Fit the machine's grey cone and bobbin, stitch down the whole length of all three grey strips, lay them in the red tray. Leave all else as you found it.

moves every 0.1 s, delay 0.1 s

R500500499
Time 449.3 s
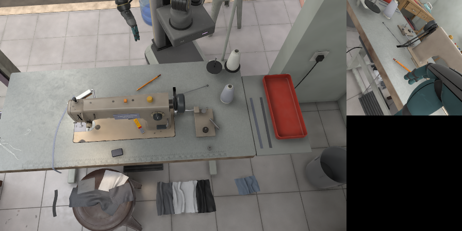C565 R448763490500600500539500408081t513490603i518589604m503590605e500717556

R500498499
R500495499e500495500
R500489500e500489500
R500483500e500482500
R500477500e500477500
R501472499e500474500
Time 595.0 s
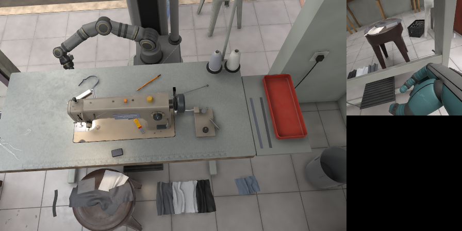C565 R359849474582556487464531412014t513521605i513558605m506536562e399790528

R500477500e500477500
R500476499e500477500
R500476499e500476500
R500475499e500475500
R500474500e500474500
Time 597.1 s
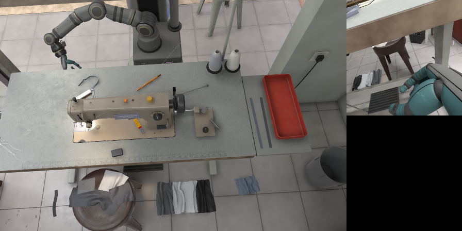C565 R359821474582556487464531412014t513521605i513558605m506536562e398762528

R500468500e501471500
R500469499e501471500
R500471499e500473500
R500473499e500474500
R500473499e500474500
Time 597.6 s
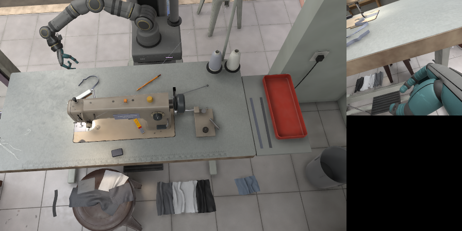C565 R359808474582556487464531412014t513521605i513558605m506536562e399750528

R501472499e500473500
R501473500e500474500
R501476500e500476500
R500478500e500477500
R500476499e500476500
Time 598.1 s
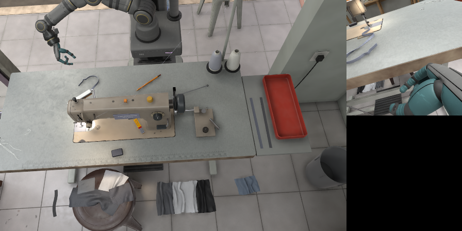C565 R359796475582556487464531412014t513521605i513558605m506536562e399737528

R500475499e500475500
R500474499e500475500
R500474499e500474500
R501473499e500473500
R501473499e500473500
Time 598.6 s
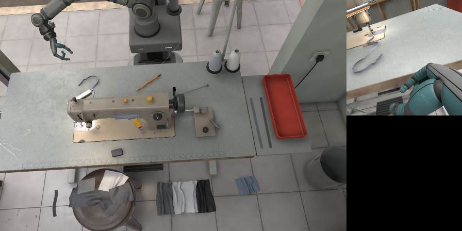C565 R359786474582556487464531412014t513521605i513558605m506536562e398728528

R501474500e500474500
R500475500e500475500
R500475500e500475500
R500473499e500474500
R501473499e500473500
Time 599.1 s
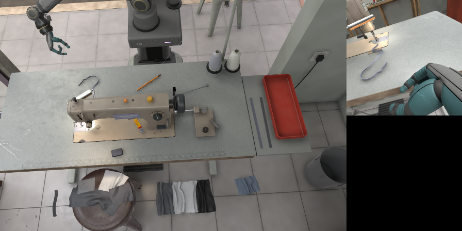C565 R359775475582556487464531412014t513521605i513558605m506536562e399717528

R501473499e500473500
R501476499e500475500
R500480499e499478500
R500486499e499484500
R500491499
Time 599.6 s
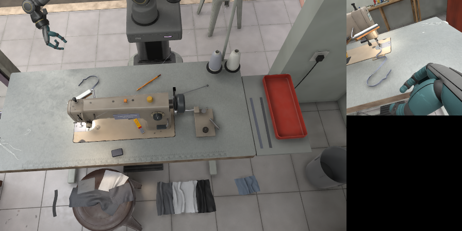C565 R359765474582556487464531412014t513521605i513558605m506536562e398705528

hold
hold
hold
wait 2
B506502500
B518506500
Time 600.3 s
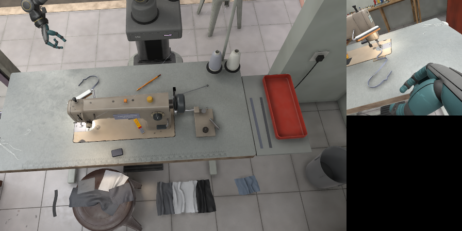C565 R359764474582556487464531412014t513521605i513558605m506536562e398704528

R501500498 B534510500
B547514501
B556517501
B560519501
B559518501
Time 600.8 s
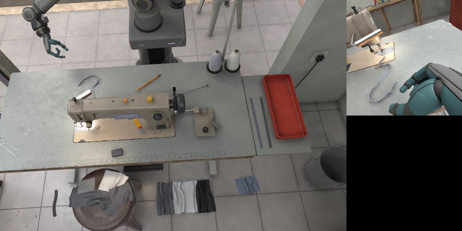C565 R366764454582556487464531412014t513521605i513558605m506536562e407704505

B553516501
B542513500
B528509500
B513504500
hold
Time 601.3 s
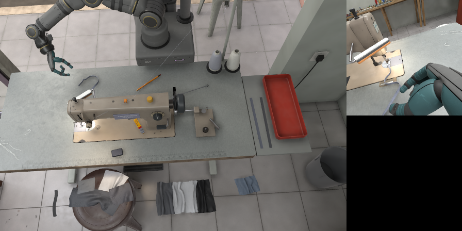C565 R374764433582556487464532412014t513521605i513558605m506536562e413704487

hold
hold
hold
hold
hold
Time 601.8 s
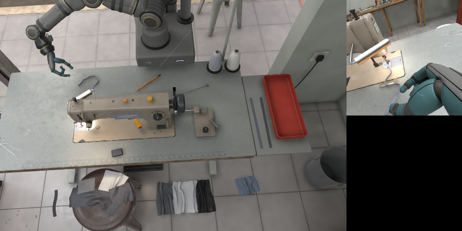C565 R374764433582556487464531412014t513521605i513558605m506536562e413704487

R503504493497501497500
R505509485494502494500
R509516475489504490500
R511521469486505488500
R512524465484506486500
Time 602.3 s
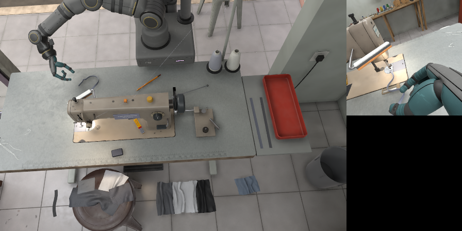C565 R376767428585549481464527411014t513521605i513558605m506536562e412708486

R513525462483506485500
R514526458483506485500
R516525454484506486500
R517523447488504490500
R520520442493503494500
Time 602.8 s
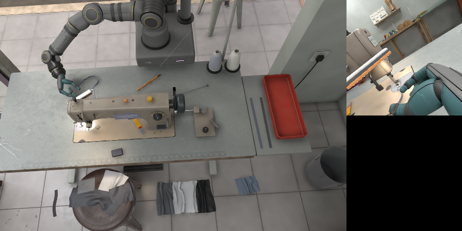C565 R382777410591523465461513409014t513521605i513558605m506536562e409725483

R526513448
R533507460
R535501477
R532499490
R527497499
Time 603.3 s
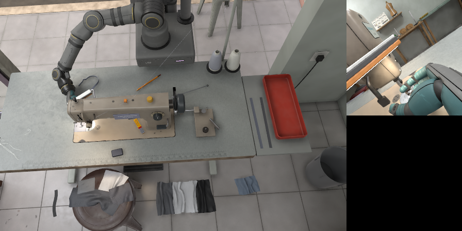C565 R395781392591518462460510409014t513521605i513558605m506536562e409728477

R522496505500500500500
R514495511
R506493516
R501491519
R500488520
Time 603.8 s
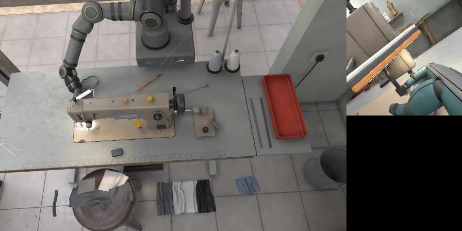C565 R401780395591518462460510409016t513521605i512563606m506536562e409723483

R499486519i501492499
R499485517i502490499
R499489510i502491499
Ri501491499
hold
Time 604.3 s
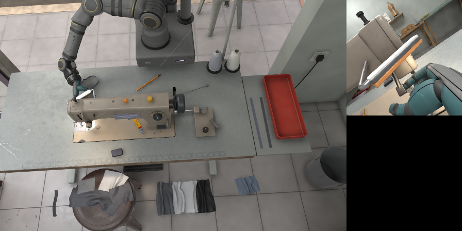C565 R400775402591518462460510409015t513521605i513561606m506536562e410718488

Ri501492499
Ri501493499
hold
hold
R499500500
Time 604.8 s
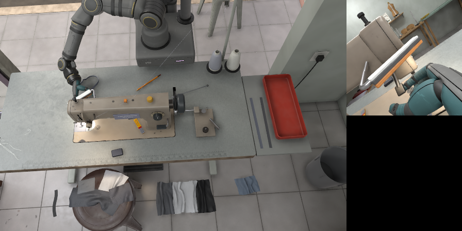C565 R400775402591518462460510409014t513521605i513557605m506536562e410717488

R492504501
R483508503500500501500t500499500i501495499
R475511509502502506500i501496499
R473511514504504511500i500498499
R477509519505506516500i499503500
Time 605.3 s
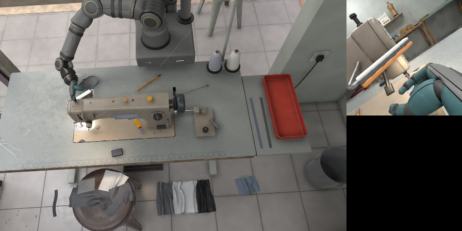C565 R395777404590521462459510409012t513520605i514553605m506536562e410720487

R481508522506506518500i499505501e504485518
R483507523507506519500i499505501
R484507523507506519500
R484506522507507519500
R485507522507507519500
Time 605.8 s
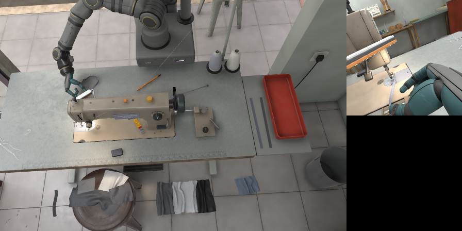C565 R385782414575550457448505415015t513520605i513558605m506536562e412712495

R485506521507506518500
R487506520506505517500
R489505516505504514500
R492504511504504510500
R496502505
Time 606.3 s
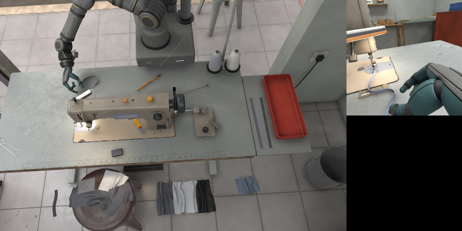C565 R379785422559568456441499419015t513520605i513558605m506536562e415707500

R498501502
R500500500
hold
hold
R511505498
R522510497500501501500
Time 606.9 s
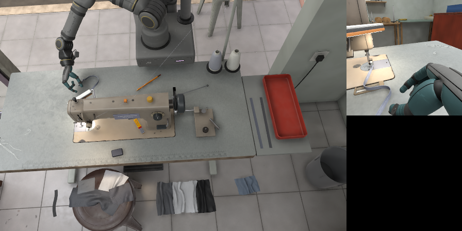C565 R379786423556570457440499420015t513520605i513558605m506536562e416706501

R528514497
R525515498
R517514498
R509513499
R503509499
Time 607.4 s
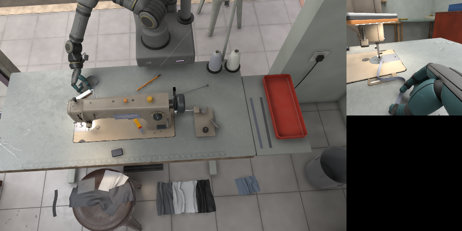C565 R388791422555571456439498421015t513520605i513558605m506536562e417707505

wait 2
Rt498503500i500497500
Rt498506500i500495500
hold
Rt498505500i500494500
Rt498505500i500494500
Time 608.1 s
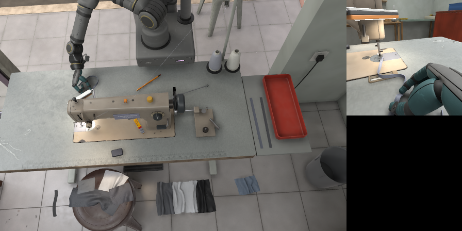C565 R388793422555571456439498421010t514524605i513555606m506536562e416708505

R501502499t498505500i500494500
Rt498505500i500495500
Rt499505499i501495499
Rt499508498i501492498m500500498
Ri501492498m500500497
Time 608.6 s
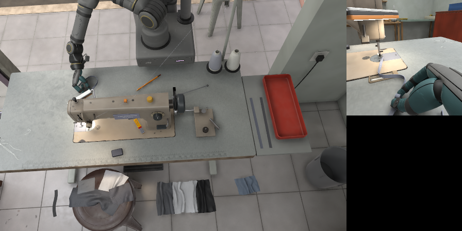C565 R388793422555571456439498421001t515529605i513549606m506536562e416708505

hold
R500501499m500500497
Rt498504499i500497499m500500497
Rt498503499
R500500499i500498499m500500499
Rt498502499m500500501
R500499499t498504499i500497499m500500502
Rt499506498i501495498m500500501
Ri501494498m500501499
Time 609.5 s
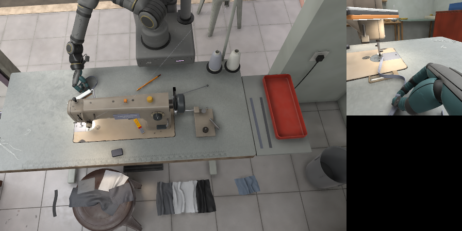C565 R388793422555571456439498421000t514531604i514545605m506536558e416708505

R501499499m500500498
R501498499t500504499i501497499m500500498
R500494499
R500490499
R500486499500497500500i500497499
R500485499500493500500m500500501
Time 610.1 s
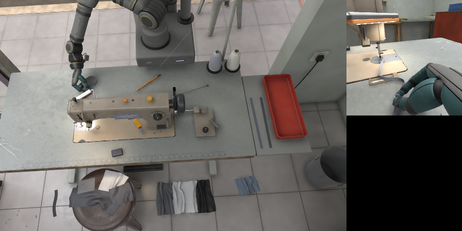C565 R388790422555571456439498421000t513532604i514545605m506537556e417707505

R499481498501487500500
R498478497501482500500
R498473497501479500500
R498469497501478500500
R500462497502478501500
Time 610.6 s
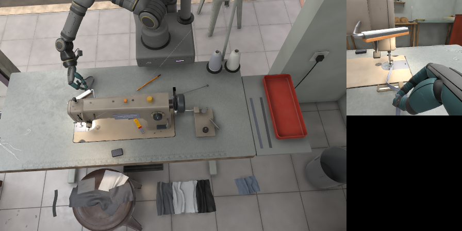C565 R388780422564571472461499408000t513532604i514545605m506537557e416702497

R502454496503478503500
R503447496504478505500
R504442496505479506500
R504442497506480506500
R505445497506481506500t500504499i501496499
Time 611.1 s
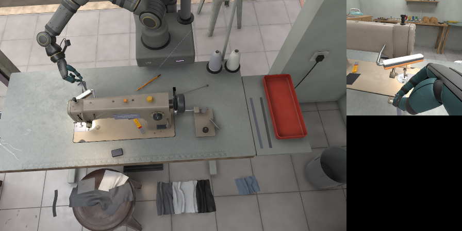C565 R388761421565576495489503401000t513532604i514545605m506537557e418695490

R504455498505484505500t500505499i501495499m500500499
R503466498503488503500t500506498i501494498
R502481499502493501500m500501498
Rt500504499i500496499
Rm499500500
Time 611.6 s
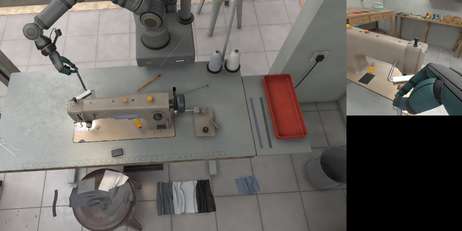C565 R390745422560579511508508401000t513532604i514545605m506537556e421688483

Rm500500501
hold
Rt501505499m500500501
hold
hold
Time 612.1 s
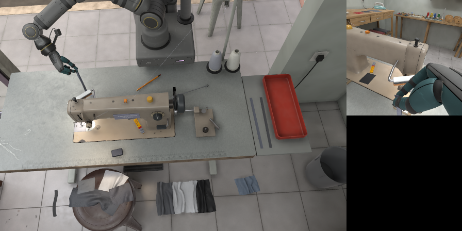C565 R390745422560579511508508401000t513532605i514545606m505537557e421688483

Ri501495498
hold
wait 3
R501498499
R502488499499501501500
R503474498498502501500
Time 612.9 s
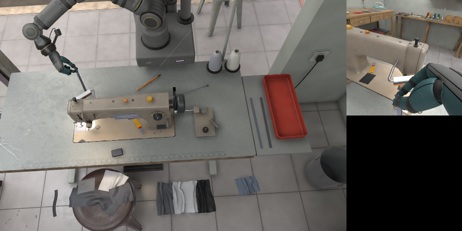C565 R390745422560579511508508401000t513532605i514545605m505537557e421688483

R504456498497503501500
R506443497496504501500e516481507
R507435496496504501500e518479506
R509432496495504501500e518480504
R514433492495503500500
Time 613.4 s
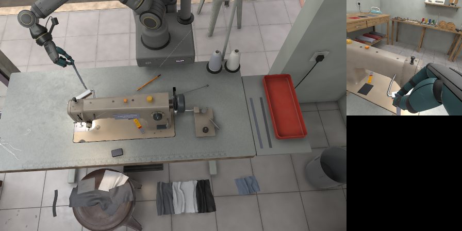C565 R391727421559581505503504400000t513532605i514545605m505537557e427682485

R520435488495502499500t501505498
R527440483496500497500t501506498i501494498
R534446478497498495500i501493498
R541454472498496493500t501507498m500500499
R546461468498495491500
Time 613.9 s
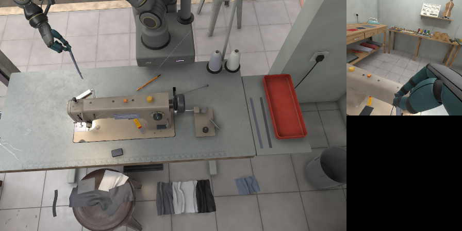C565 R400700415560580499501498400000t513532605i514545605m505537557e435674484

R550467466498494491500m500500498
R552471465498494490500
R553473464498494490500
R553473463499493490500
R552473464499493490500
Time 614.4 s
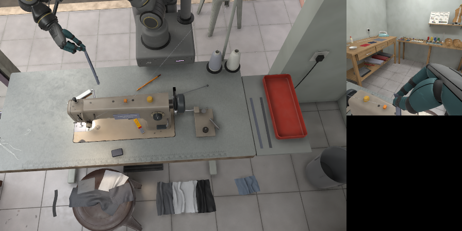C565 R424684400571570503510494401000t513532605i514545606m505537555e441670477

R552473464499493490500
R553475464498494490500
R555477464498493491500e501502482
R557482466498493492500e502502482
R559487467499493492500e503502482
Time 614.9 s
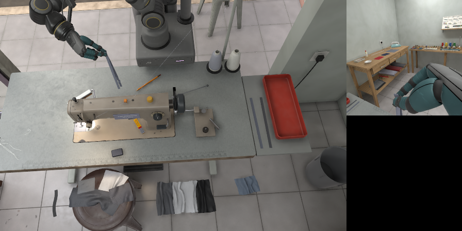C565 R444674386579561509518491402000t513532605i514545606m505537555e442670471

R561494470499494493500e507501483
R563500472499494494500e508500484
R564508475499494496500
R564514477499494497500
R564519480499494499500
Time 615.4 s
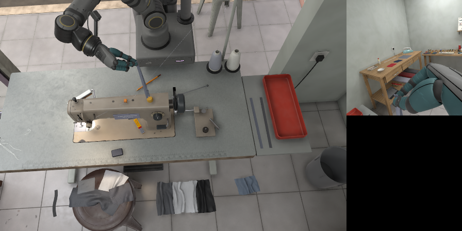C565 R471671374583553517527487405000t513532605i514545606m505537555e444671463

R563523482499494499500
R562525483499494500500
R562526483499494499500
R562526483499495500500
R563525484499495499500
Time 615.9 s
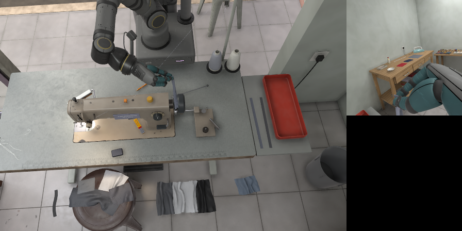C565 R498681366582552524536486408000t513532605i514545606m505537555e447672456

R563525484499495500500
R562525484499494500500
R562525483499494500500
R562525484499495500500
R563525487497496500500
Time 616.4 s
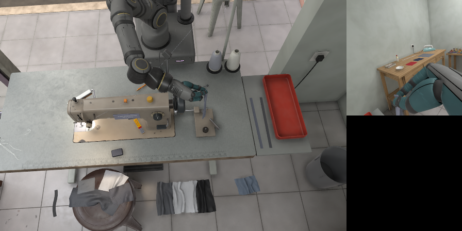C565 R525691359579552531544485412000t513532605i514545606m505537555e453677442

R564524491495497500500
R565523496493499500500
R565522501491500501500
R564521507488502502500
R564520512485503503500
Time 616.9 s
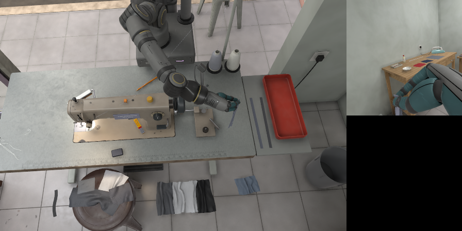C565 R553702356578555531548479415000t513532605i514545606m505537555e464684431

R563518517482505503500
R563517521480506503500
R562516524479507503500
R562517525479507503500
R563516526479507503500
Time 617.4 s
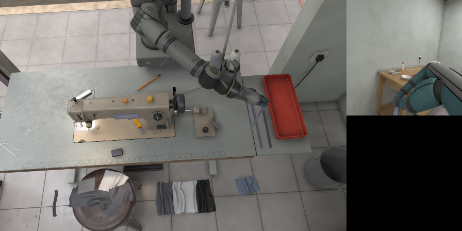C565 R583711363576564508544458421000t513532605i514545606m505537555e476686429

R563516526479507503500
R563517526478508503500
R562517525478508503500
R560517525479507503500
R557515524481506503500
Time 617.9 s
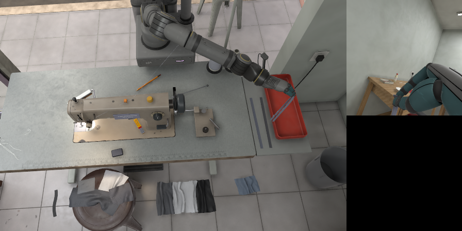C565 R607718372573566482540438432000t513532605i514545606m505537555e491690428

R546512520484505502500
R534509514488504501500
R518505507t500506498i501494498
R507502503t500505498i501495498m500500501
R501499500499501500500
